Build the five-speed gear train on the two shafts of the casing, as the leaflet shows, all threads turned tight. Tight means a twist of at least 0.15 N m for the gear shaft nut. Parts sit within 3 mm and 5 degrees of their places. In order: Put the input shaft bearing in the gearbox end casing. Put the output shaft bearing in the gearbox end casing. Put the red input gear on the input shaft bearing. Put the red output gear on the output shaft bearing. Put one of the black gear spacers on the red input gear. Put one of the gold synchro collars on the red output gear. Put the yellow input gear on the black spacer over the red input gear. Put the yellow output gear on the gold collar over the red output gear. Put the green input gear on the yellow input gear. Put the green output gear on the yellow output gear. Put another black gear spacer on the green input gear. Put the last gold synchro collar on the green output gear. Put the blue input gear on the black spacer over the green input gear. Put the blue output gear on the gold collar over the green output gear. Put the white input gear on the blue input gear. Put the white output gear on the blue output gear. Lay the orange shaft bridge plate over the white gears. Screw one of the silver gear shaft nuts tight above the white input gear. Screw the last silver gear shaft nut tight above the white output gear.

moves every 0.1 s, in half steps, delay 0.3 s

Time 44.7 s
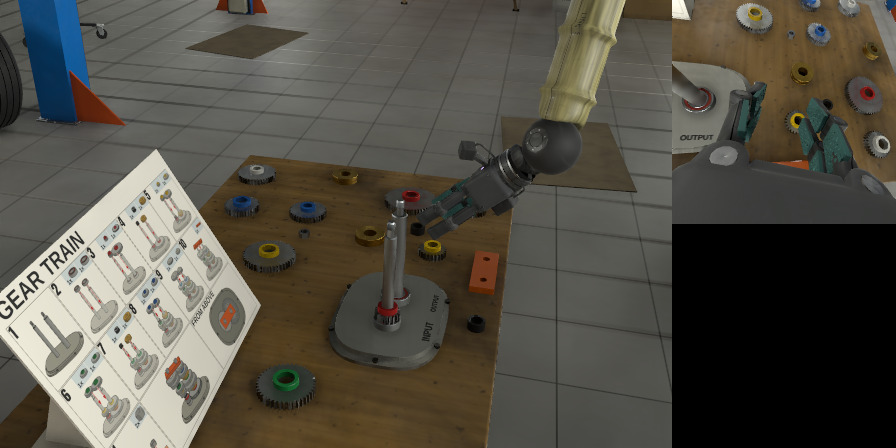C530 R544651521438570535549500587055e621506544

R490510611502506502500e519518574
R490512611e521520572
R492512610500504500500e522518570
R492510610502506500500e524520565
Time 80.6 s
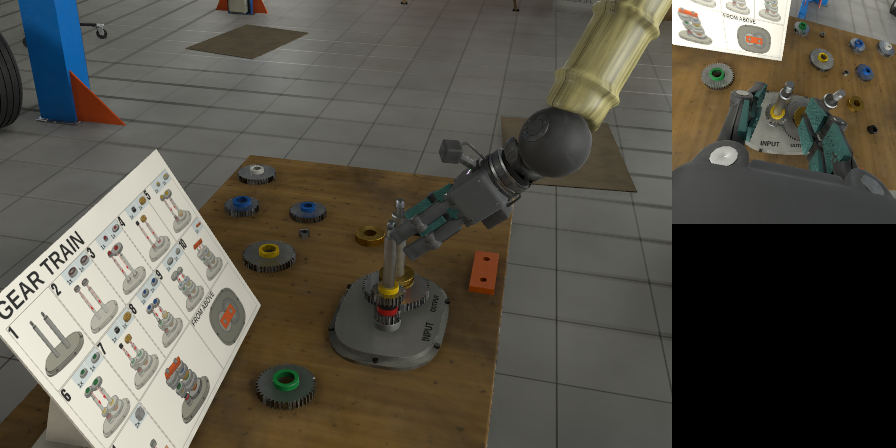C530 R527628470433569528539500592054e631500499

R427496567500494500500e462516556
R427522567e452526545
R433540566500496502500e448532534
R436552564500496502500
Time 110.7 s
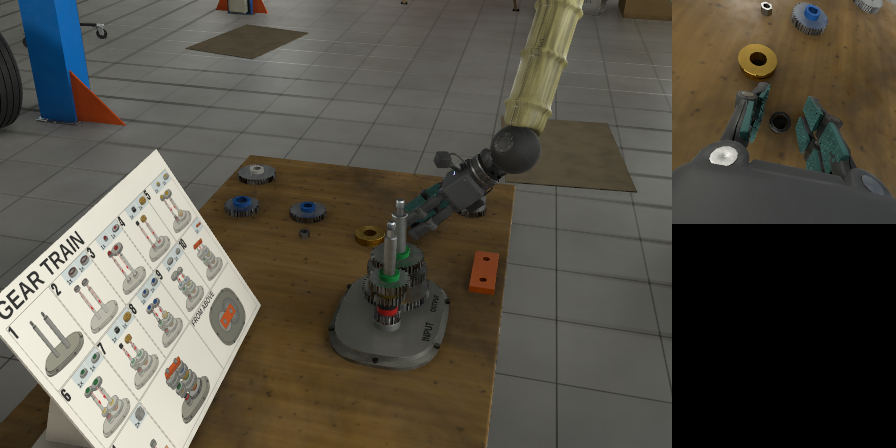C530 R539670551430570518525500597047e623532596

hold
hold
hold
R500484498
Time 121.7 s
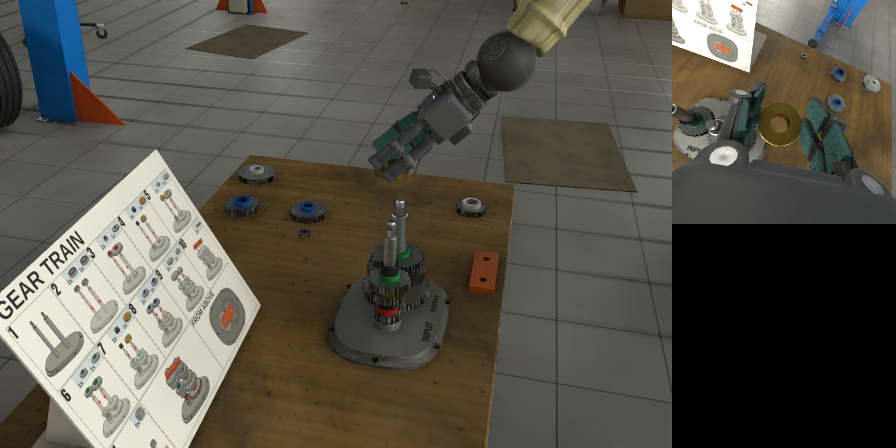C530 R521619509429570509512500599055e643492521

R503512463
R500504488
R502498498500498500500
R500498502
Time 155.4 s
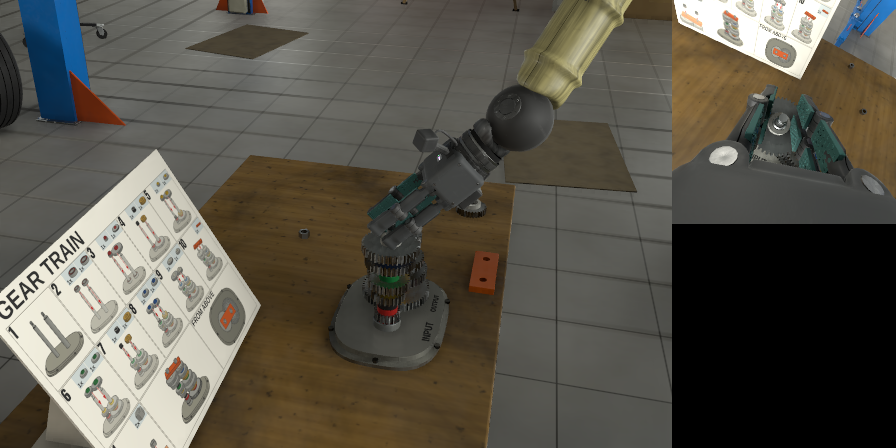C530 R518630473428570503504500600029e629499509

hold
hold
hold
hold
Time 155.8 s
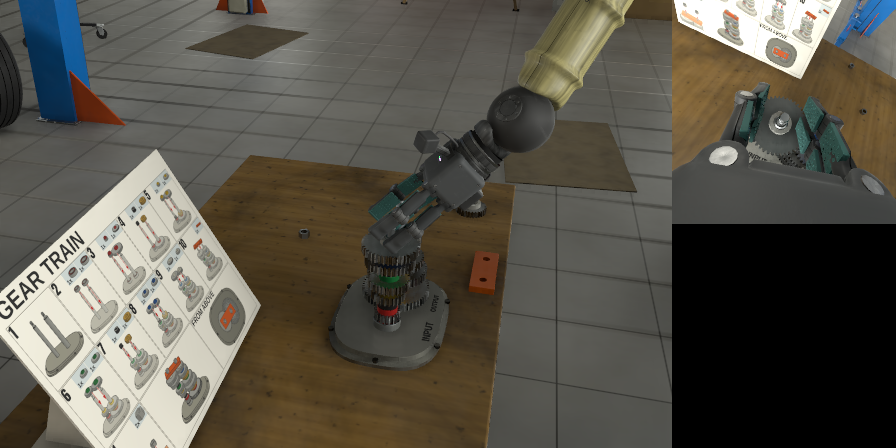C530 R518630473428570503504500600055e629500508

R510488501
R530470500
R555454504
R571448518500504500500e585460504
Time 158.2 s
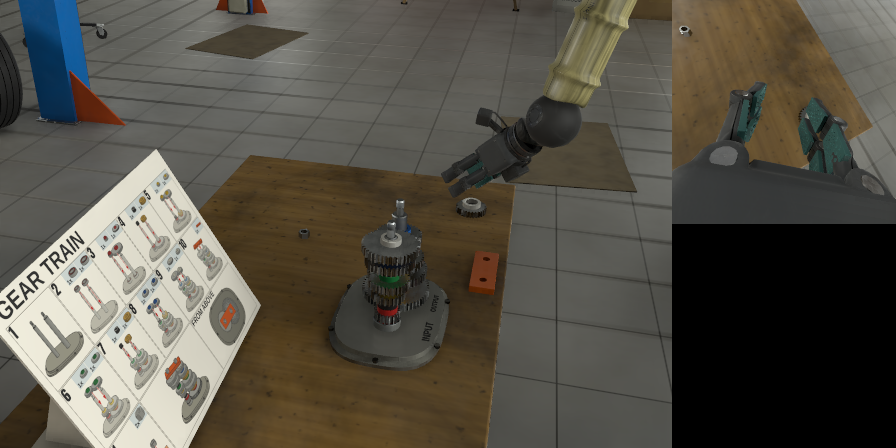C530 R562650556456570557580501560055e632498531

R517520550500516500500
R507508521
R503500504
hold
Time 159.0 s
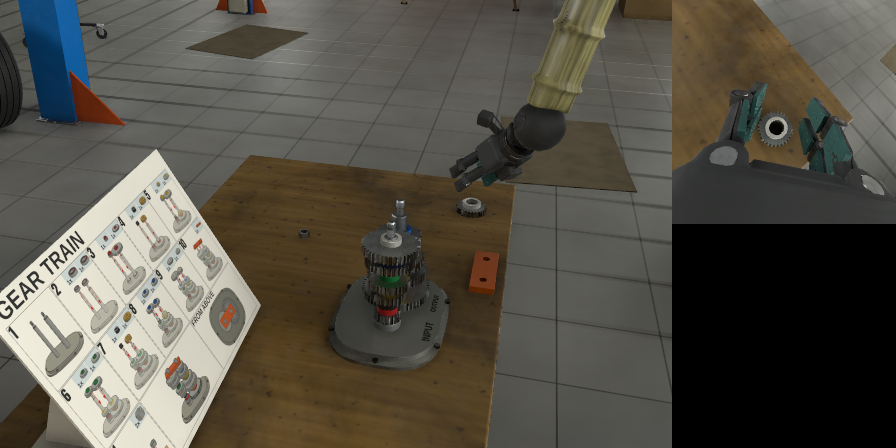C530 R569657574469570565590501543055e625503542

R500538500
R502522500
R502506498
hold
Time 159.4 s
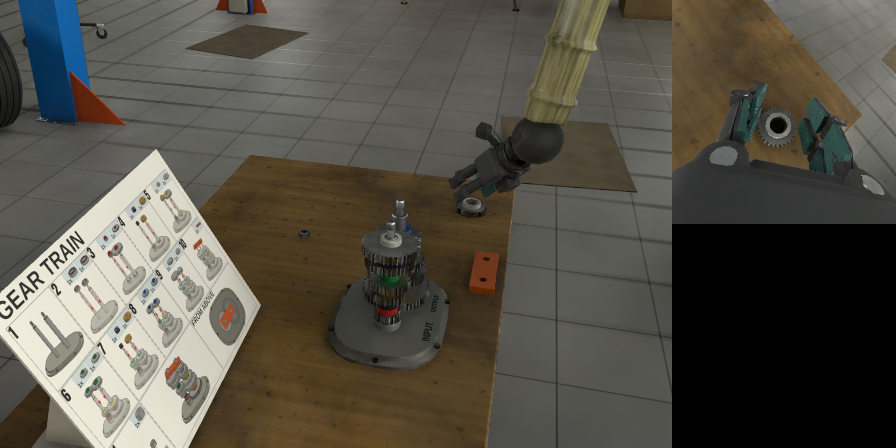C530 R569664575469570565590501543055e619507543

hold
R500500500500500498469
hold
hold
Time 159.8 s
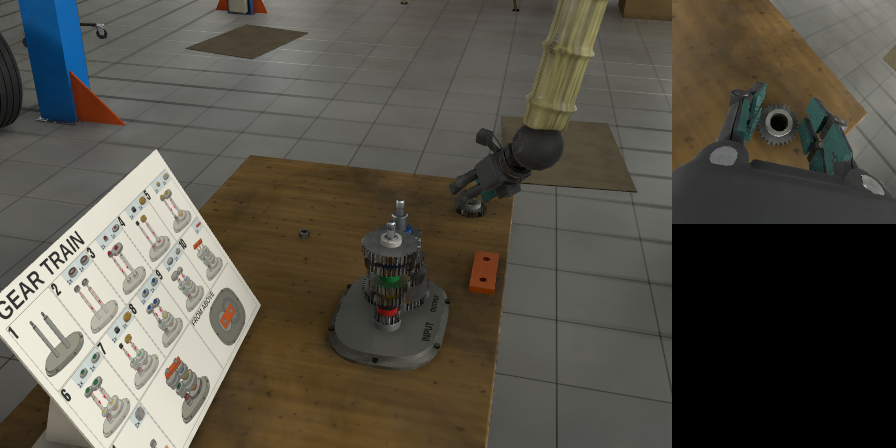C530 R569666574469570565590501543055e616510544

hold
R500496500
R500478500e520486497
R500456500e541470490
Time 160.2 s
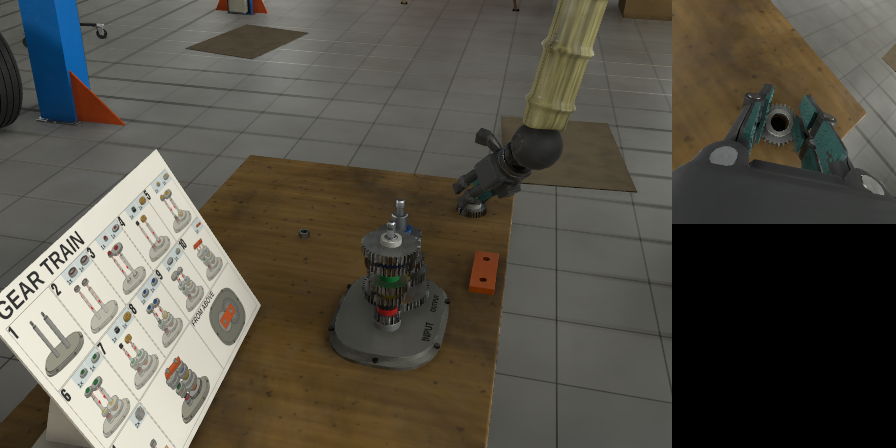C530 R569666574469570565590500543036e616510543

R500444498e550464485
R502446498e548468483
R500468498e531480487
R500488500e509496495
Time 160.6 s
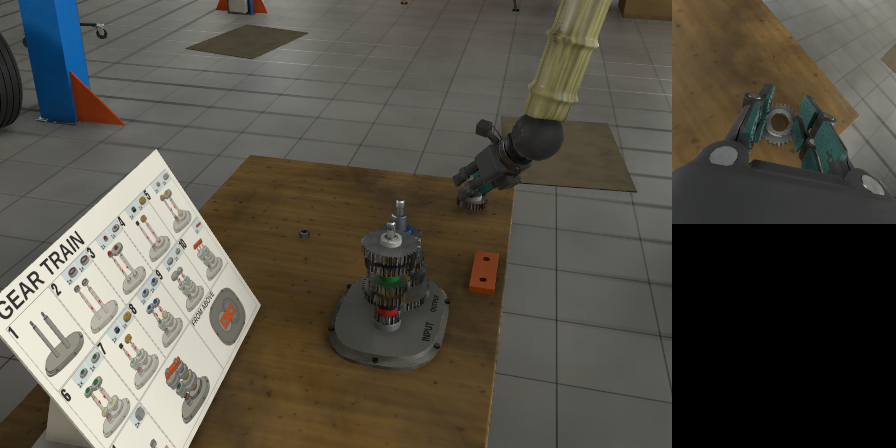C530 R569661575469570564590500543036e621506542

Re500502498
hold
B501500499
B510500492
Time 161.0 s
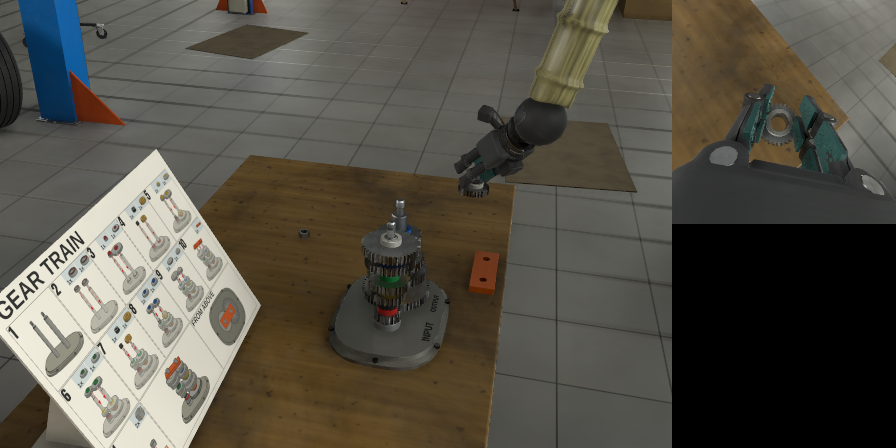C530 R569655574470570565590500543036e627502540

B525500480
R496502501500500500500 B538499467
B546498460
B545498462
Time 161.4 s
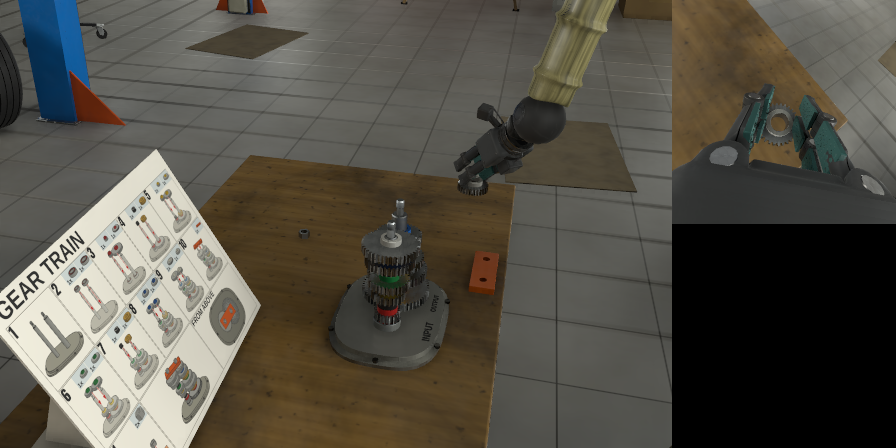C530 R568654576470570565591500541036e626502541

B537499471
B521500485
R503494495
hold
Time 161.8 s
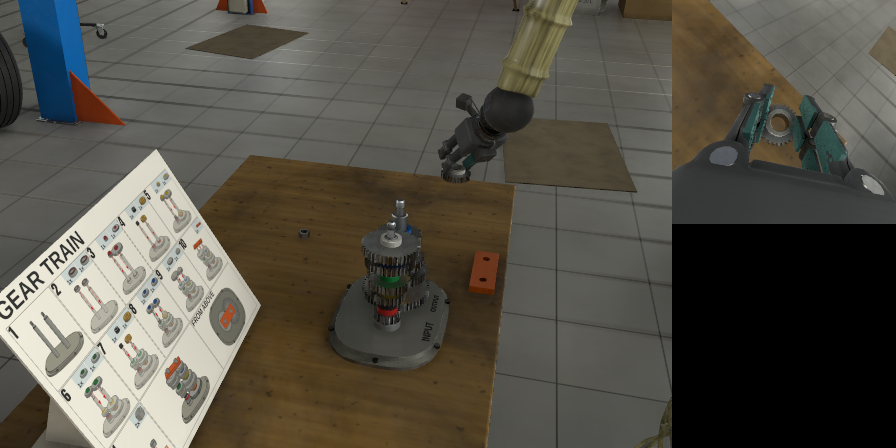C530 R562655592478570568595500531036e617502550

hold
hold
hold
hold
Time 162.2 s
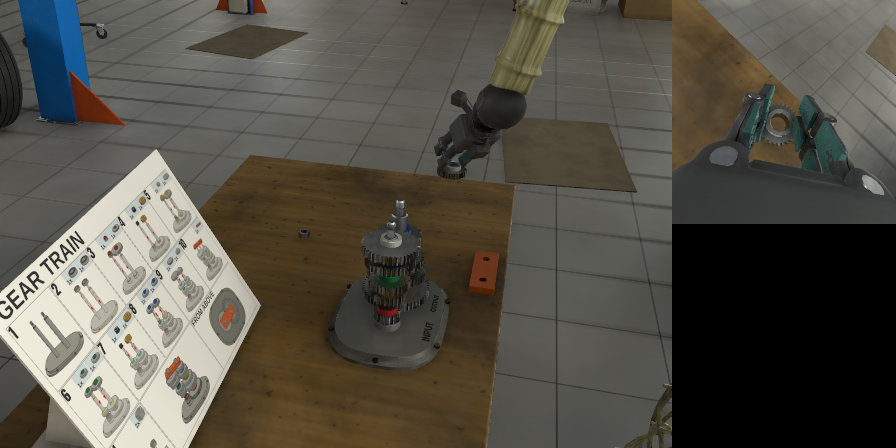C530 R561655594479570568596500529036e614502552

hold
hold
R498496494
R493484471500502500500
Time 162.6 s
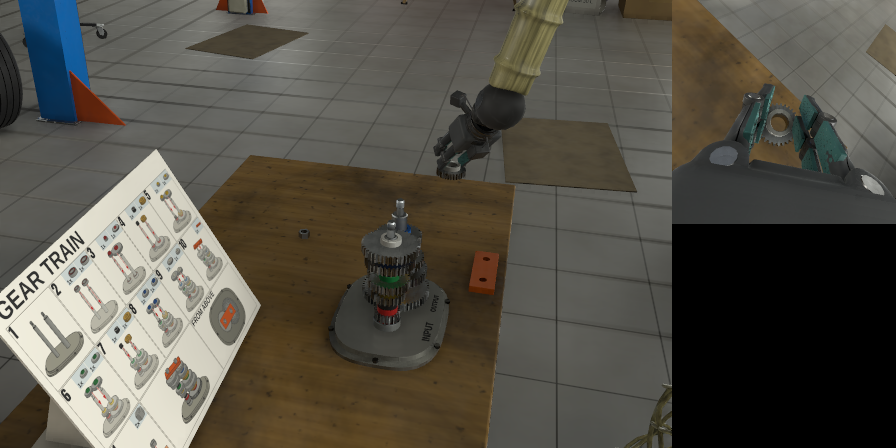C530 R561655594479570568596500529036e614502552

R486472444
R476460419500504500500e513482431
R472454406500506500500e517480430
R471454402500506500500e521482436
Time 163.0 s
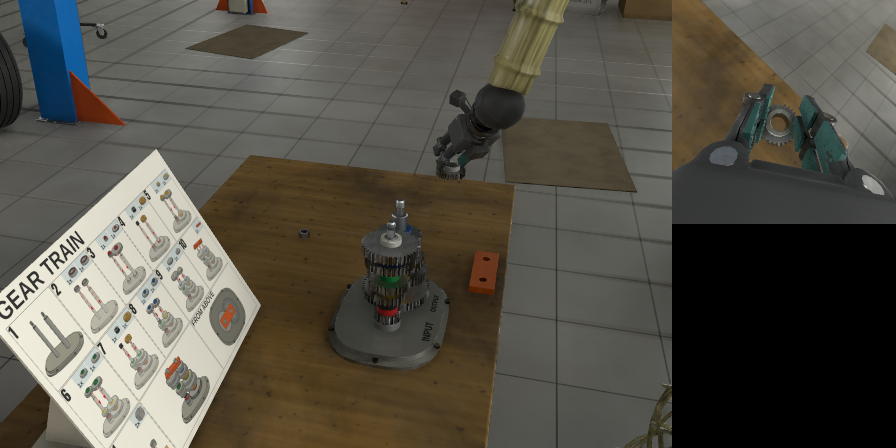C530 R560653591479570568596500529036e614501549

R471454402500506500500e521484444
R471454400e522488454
R471454402498504501500e520490461
R471452402498506501500e516492464
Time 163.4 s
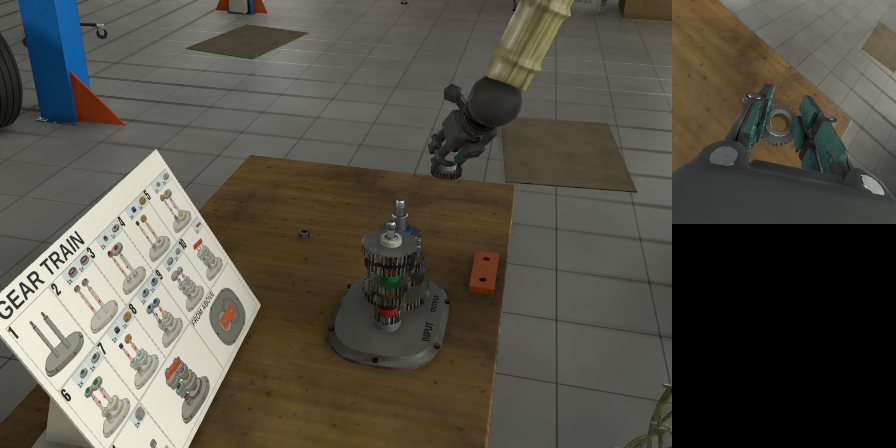C530 R554644571482569570597500525036e617497535

R472452404500506500500e511494467
R472454404500506500500e507498469
R471454402500506500500e504500465
R469454403500506500500
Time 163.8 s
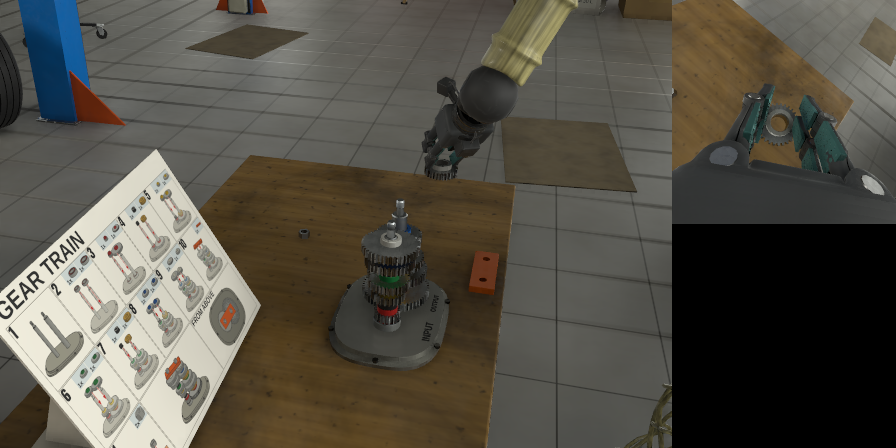C530 R548634550485570570598500521036e622494525

R469454403500506500500
R471454402
R471456402500504500500e492508465
R469462403500506500500e474514489
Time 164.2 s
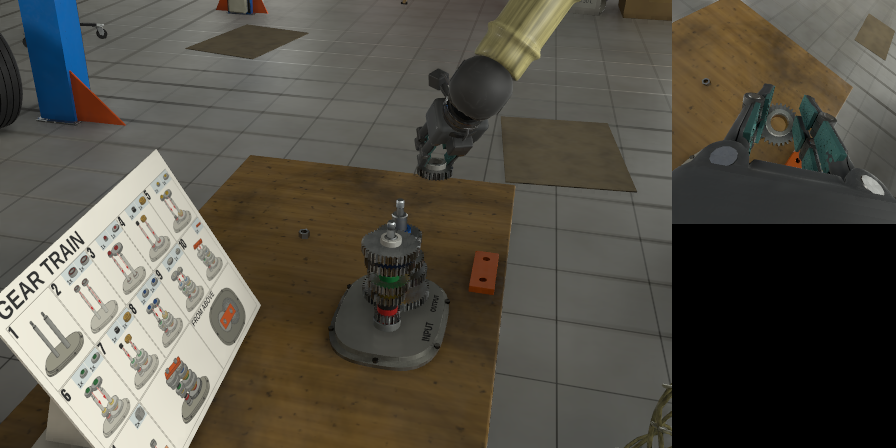C530 R541624529488569571599500517036e623494517

R467466401498506501500e460520499
R466470399500506500500e458522485
R468474397500506500500e447530489
R465482396500506500500e445534476
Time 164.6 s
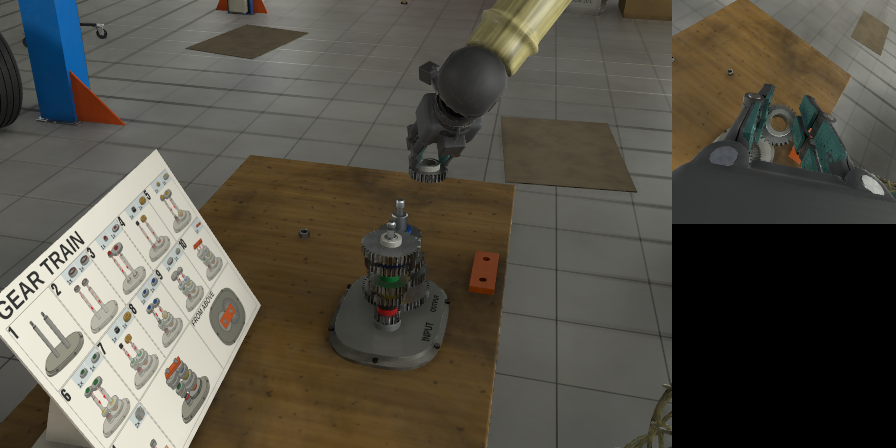C530 R535616508490569571599500513036e621496510

R464492400500506500500e442538473
R468498411500506500500e439542478
R475504430500504500500e453536476
R487504462
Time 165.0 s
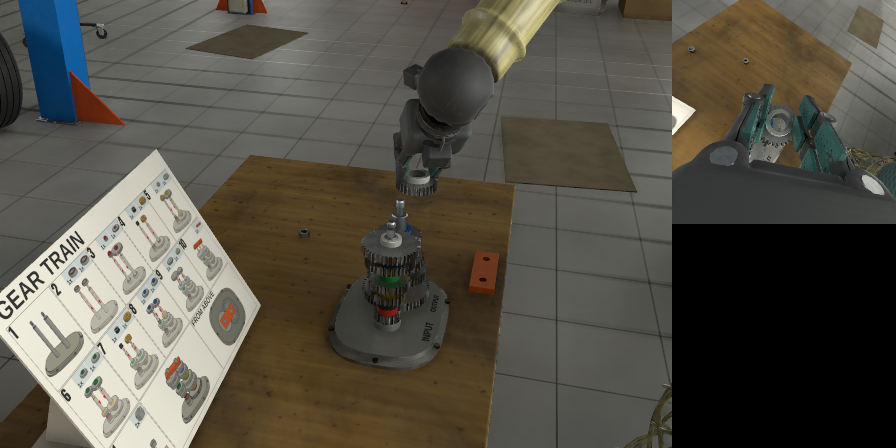C530 R528611486494570572600500509036e610501507

R497500488
hold
hold
hold
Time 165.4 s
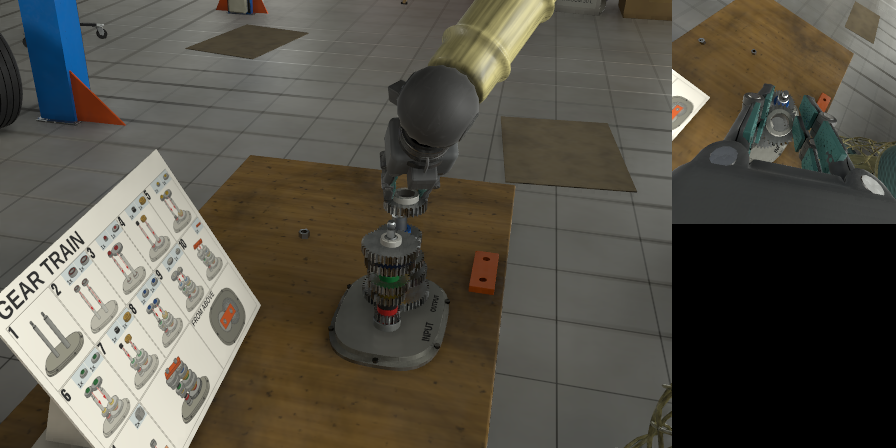C530 R523612473496569572600500506036e601508502

hold
R501502518
R500508542
R499510559
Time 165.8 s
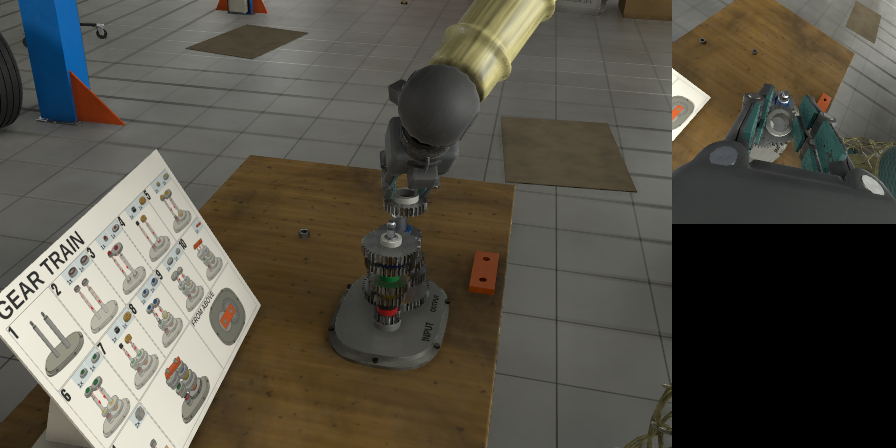C530 R523612473495569572600500507036e601508502

R500510563e500494542
R501510552
R500508542
R499504523
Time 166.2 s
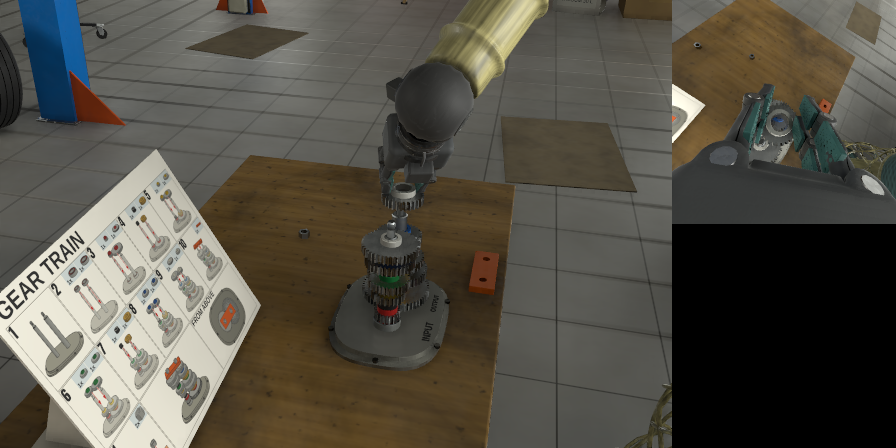C530 R523614483495570572600500507036e601507506

hold
R502498499
hold
R502500499
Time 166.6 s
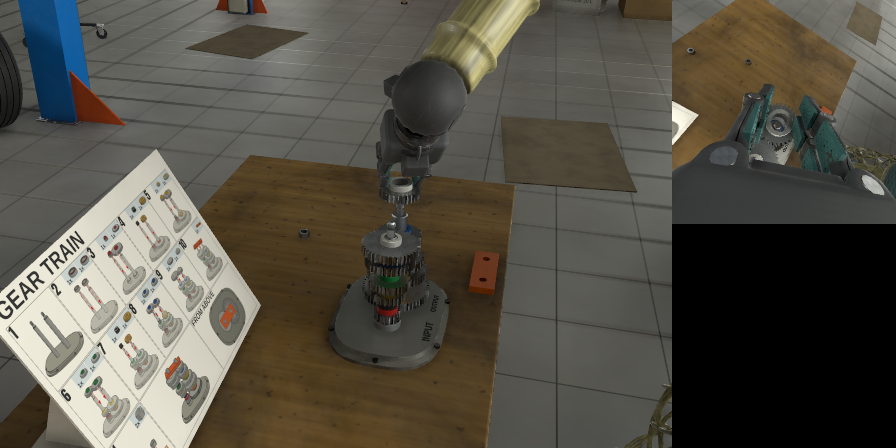C530 R523615490495570572600500507036e601506512

R502514501
R504530505500502500500
R501536504
R501534502
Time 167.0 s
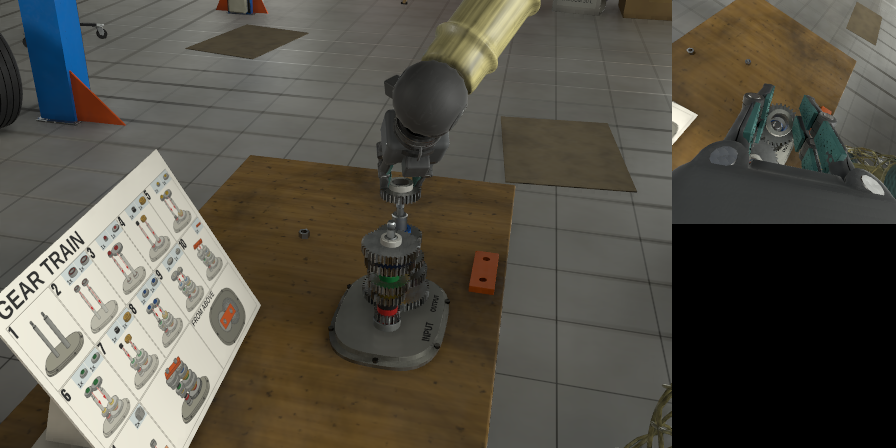C530 R523616490495570572600500507036e602506512

R502532499e482512497
R502530499e483512499
R500530500e484512496
R500530500
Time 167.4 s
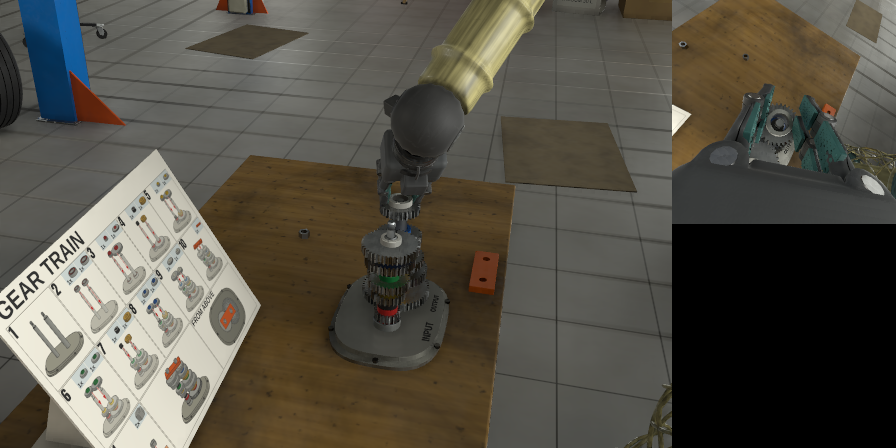C530 R523623491496569572600500506036e599509510

R502518499
hold
hold
R500504500500500500524
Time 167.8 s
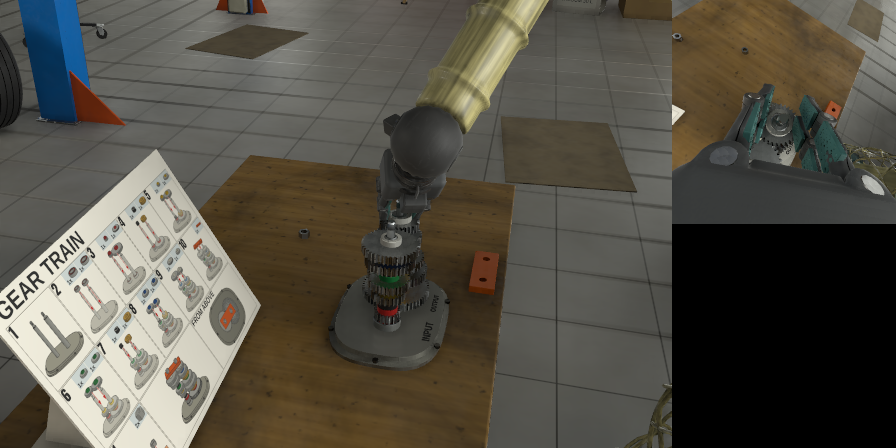C530 R524630491496569572600500506036e595511509

hold
hold
hold
hold
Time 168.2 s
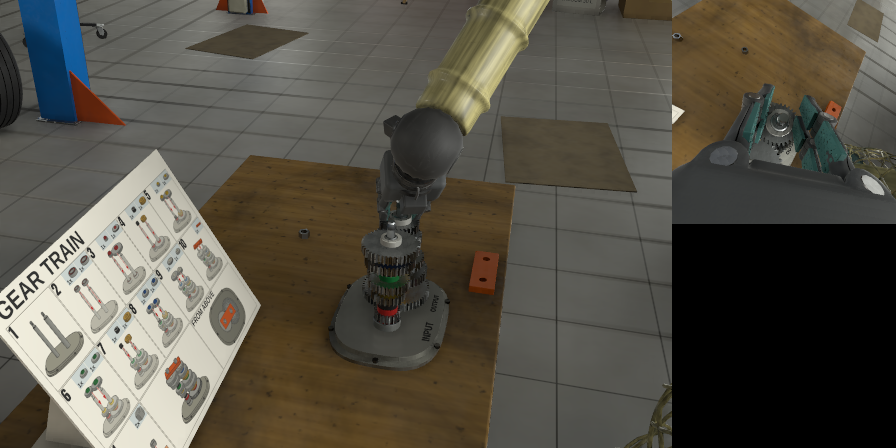C530 R523630491496569572600500506042e595511509

hold
R501488489
R504470470
R511452453498500501500
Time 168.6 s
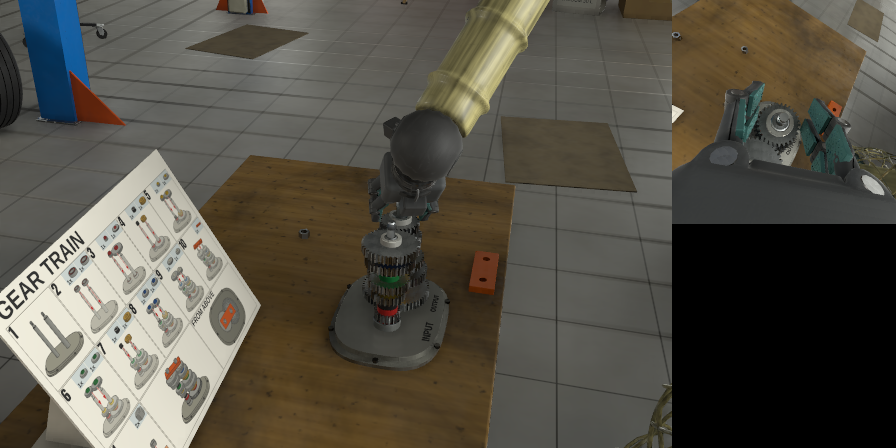C530 R524630491496569572600500506060e595512509

R524444445496500499500
R543460460489504499500e530476516
R563490494479510500500e528472559
R576516524470514498500
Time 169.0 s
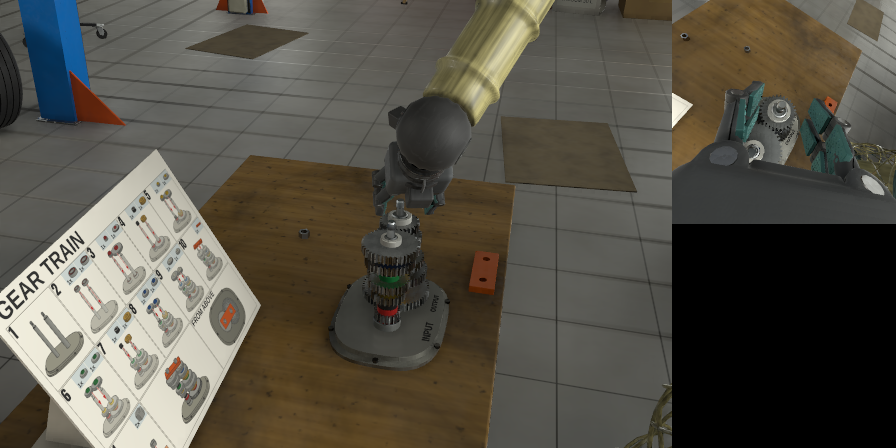C530 R525623484496570571600500506060e598510507

R580532539465514500500
R575542543465514500500
R569550544466514499500
R562558548467516501500
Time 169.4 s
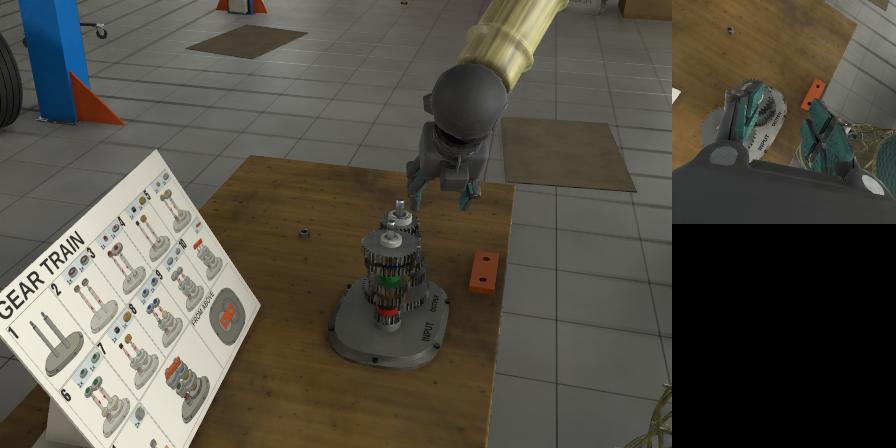C530 R539622483500581559600500499060e604504516

R556564555465516502500e514510619
R548566557466514504500e510518620
R540570557468512505500e509524610
R533576557470512505500
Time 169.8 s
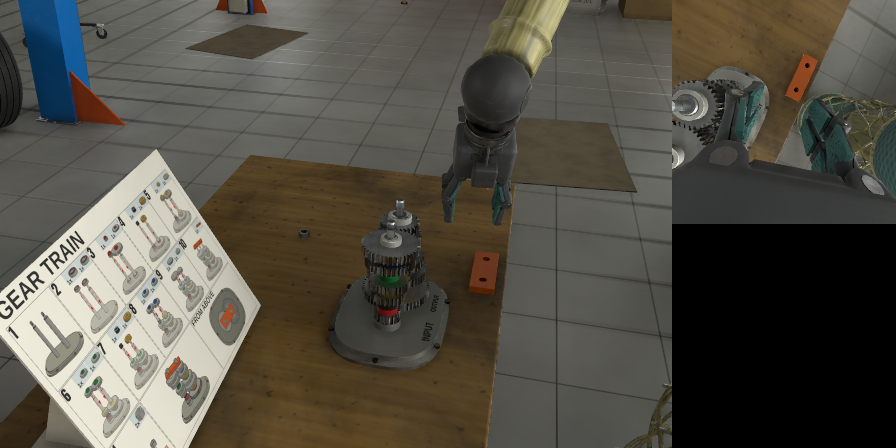C530 R553634493504593537599501488060e609501538

R527578557472512504500
R520572555474510505500
R515560545479508506500
R510540528487506504500e501522548
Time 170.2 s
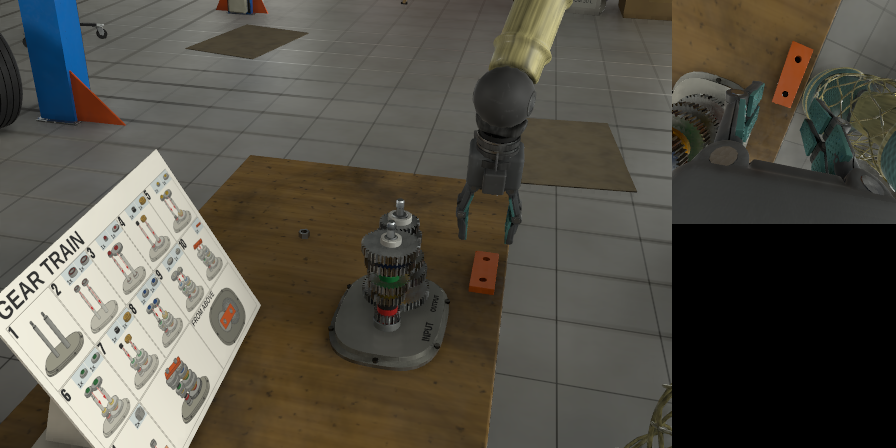C530 R562650505503599514598500479060e611506562

R503516512
hold
R499498498500500500500
hold
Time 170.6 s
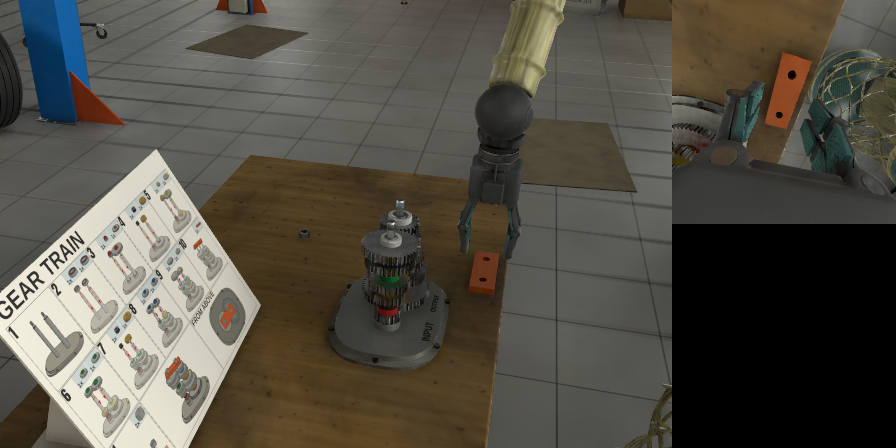C530 R565661514500600500596500474060e612512576

hold
hold
R502524499
R504550499
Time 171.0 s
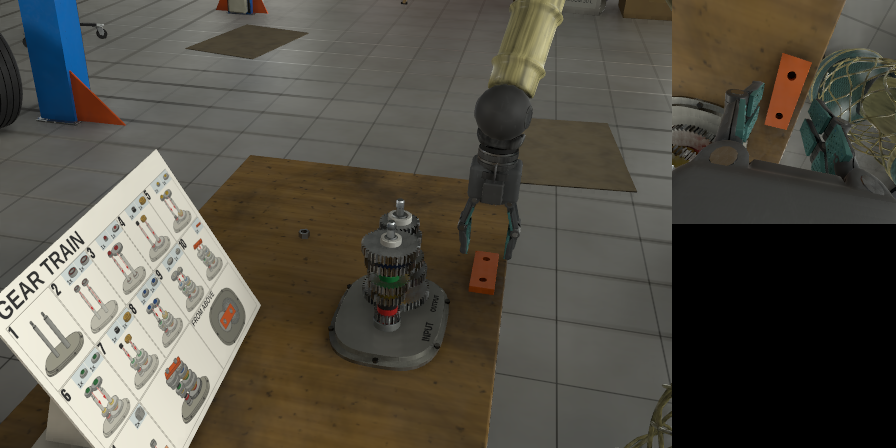C530 R565661514500600500596500474060e612513578

R502558499
R502548499
R502526499
hold
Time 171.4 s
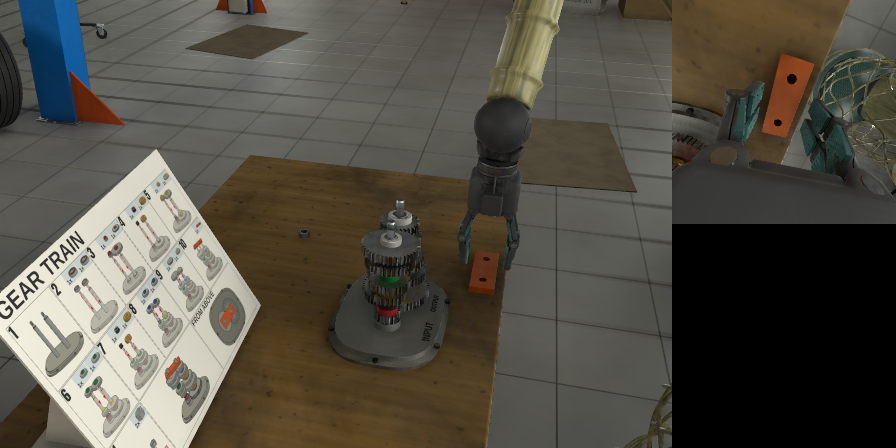C530 R565668514500600500596500474060e608514574

hold
hold
R500500500500500500469
hold
hold
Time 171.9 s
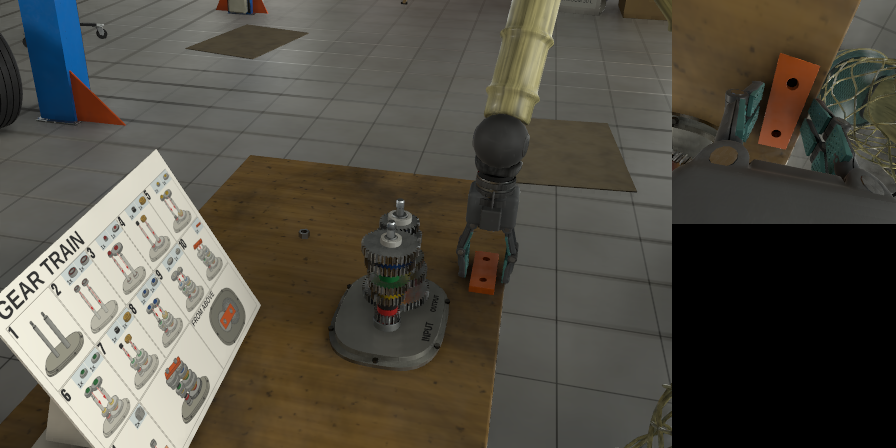C530 R565673514500600500596500474060e602515570

hold
R499482498
R499450498e537488533
R492422488e552484541
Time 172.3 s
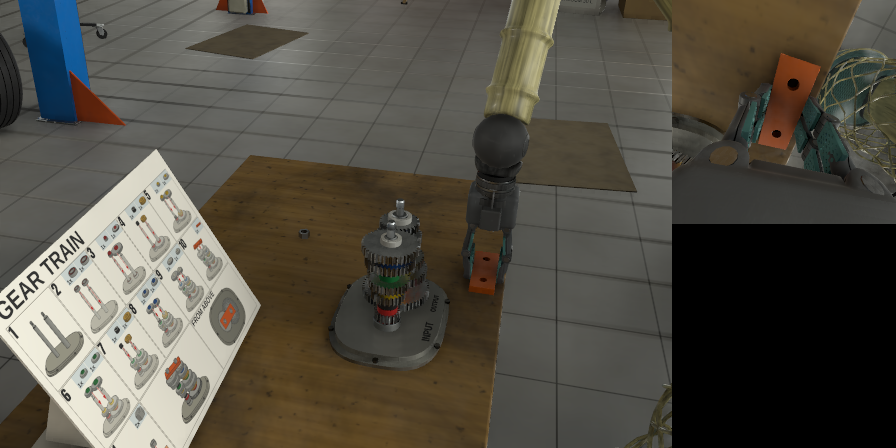C530 R565673514500600500596500474042e602515570

R479406471e546484528
R463404452e530486510
R454408443e515488495
R453414441e506490486
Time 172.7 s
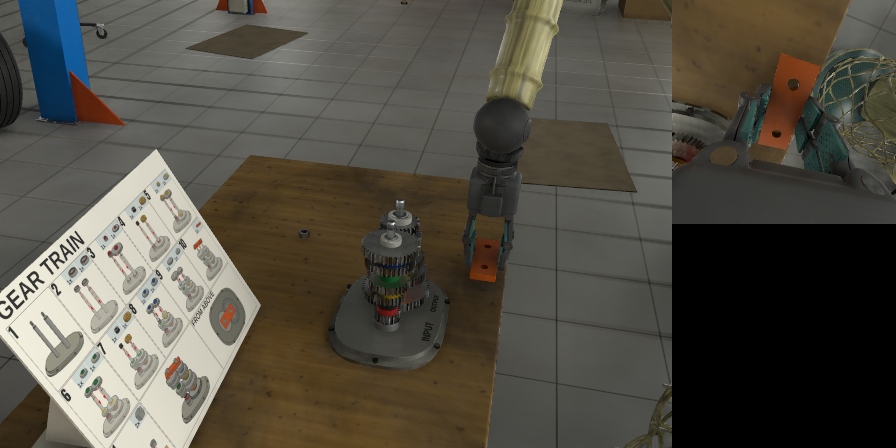C530 R564664513500600500596500474042e609513575

R453412439e500490479
R451416439e495492474
R447420439e489492470
R442424438e483496463
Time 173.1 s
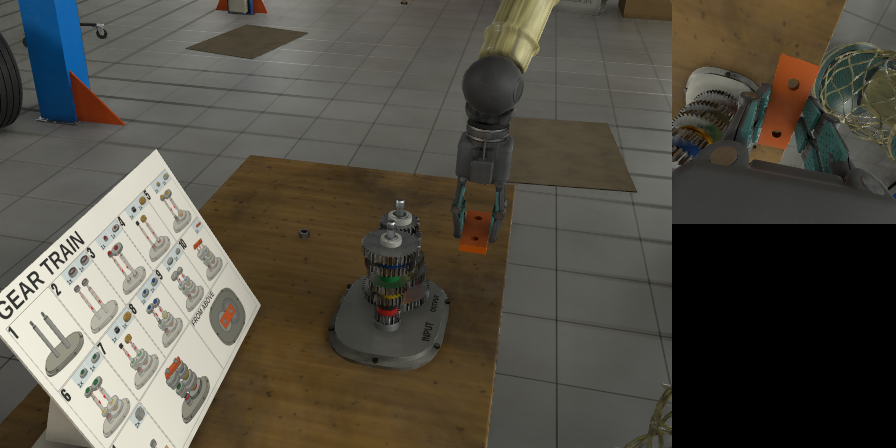C530 R556644502501600500596500474042e613510574

R437430435e474498455
R431444435e464504450
R422458433e455512445
R420478442
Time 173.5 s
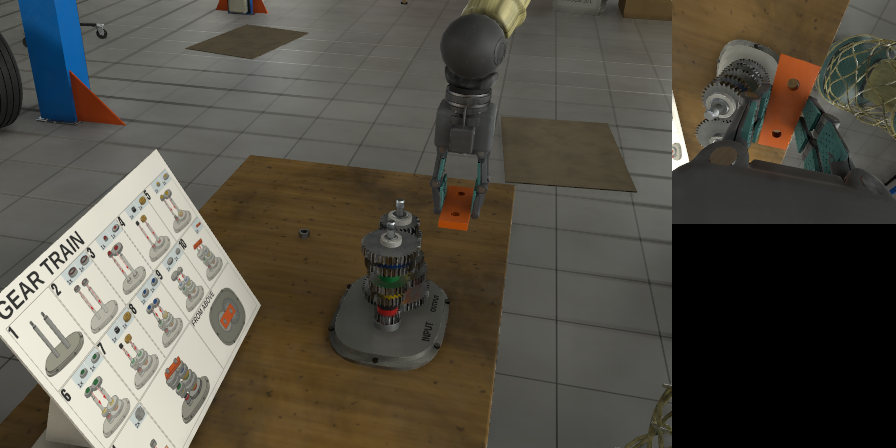C530 R544627489501600500596500474042e611508568

R428496452
R450506471
R478504488
hold
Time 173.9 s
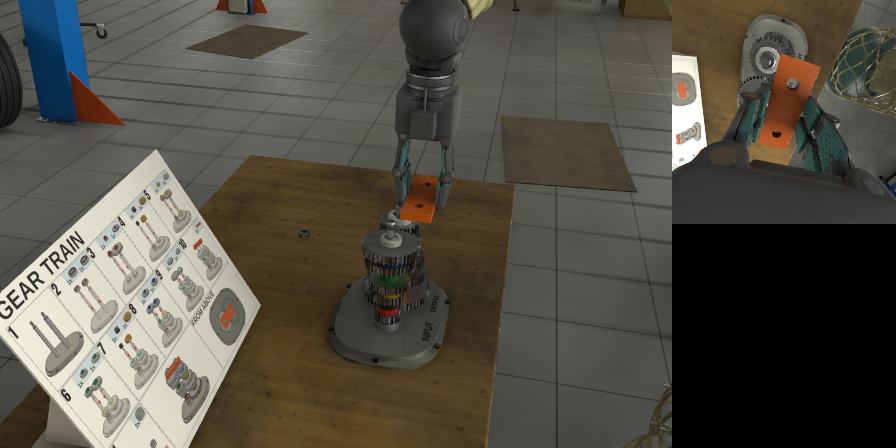C530 R528618475501600500596499474042e601511556

hold
hold
hold
R500498500
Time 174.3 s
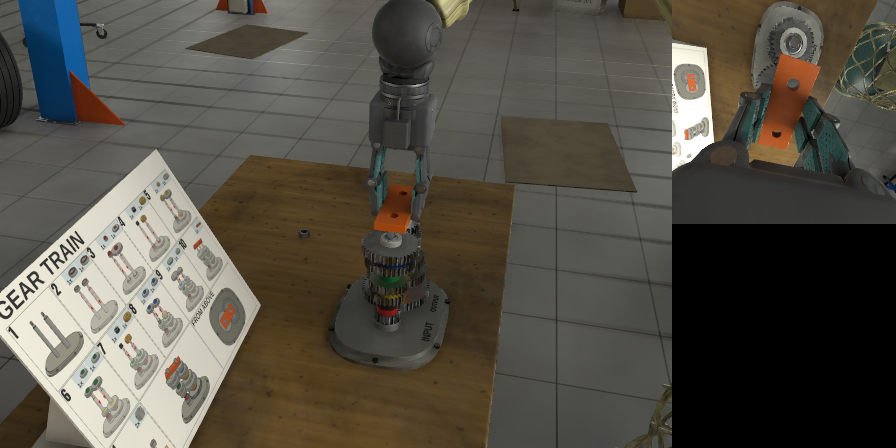C530 R521619471500600500596500474042e596513551

R501498502
hold
R500498500
hold
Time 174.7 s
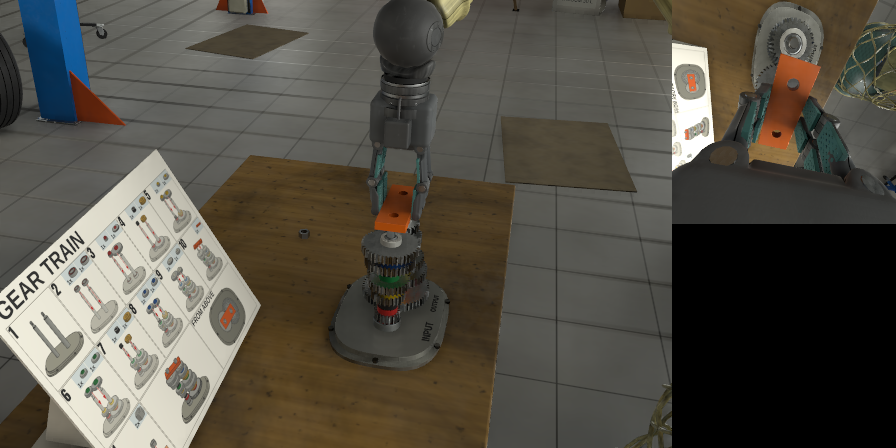C530 R521620471500600500596500474042e597513551

hold
R502504520
R503510539
R503512547
R501514539
R500514523
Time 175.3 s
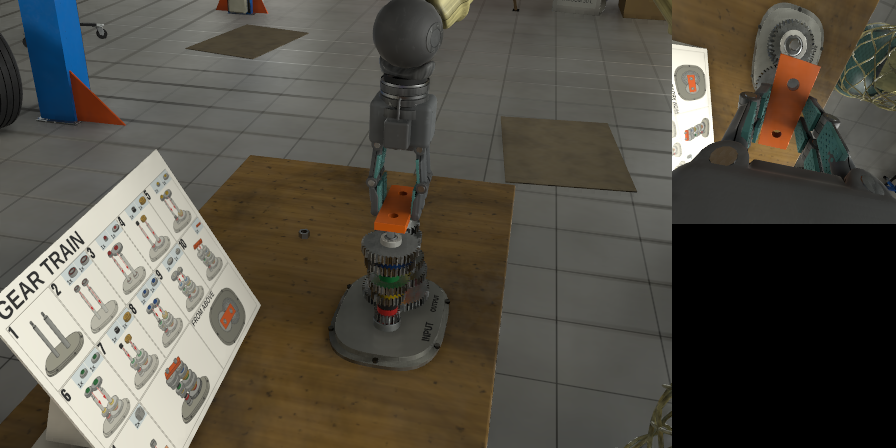C530 R521620473500600500596500474042e597513552

R500516508
R502516501e490508503
R502516499
R499508498
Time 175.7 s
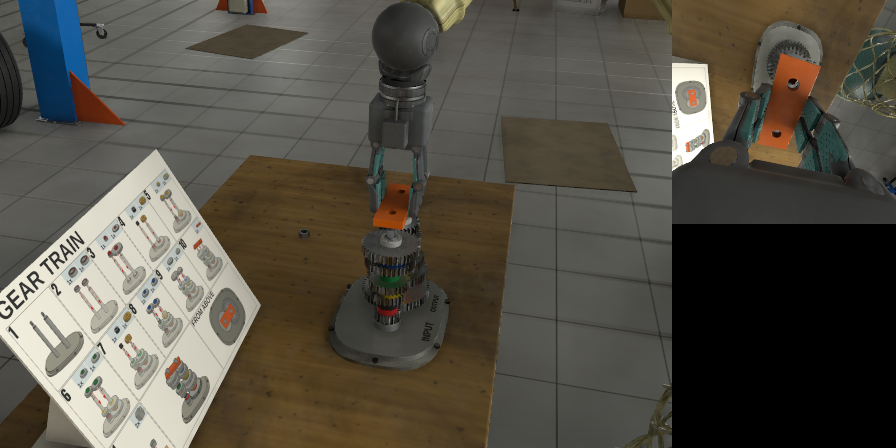C530 R521624481500600500596500473042e598514558

hold
hold
hold
R500506500
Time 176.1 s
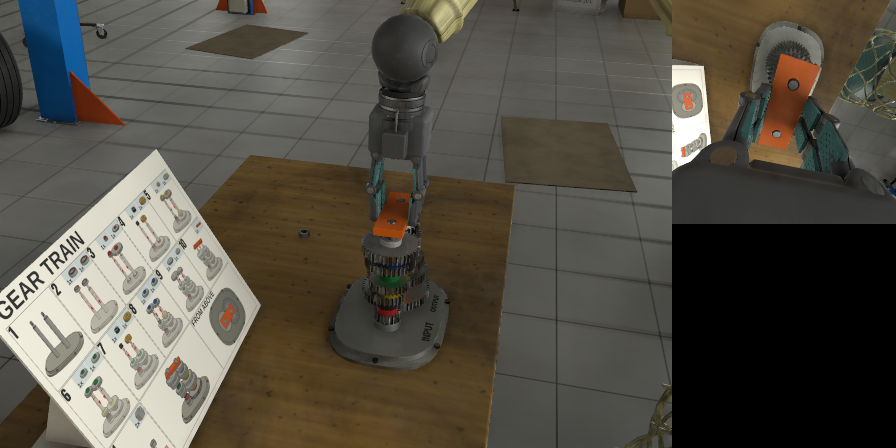C530 R521628481500600500596500474042e596515558

R502514499
R502518499
R500516500
R500510500
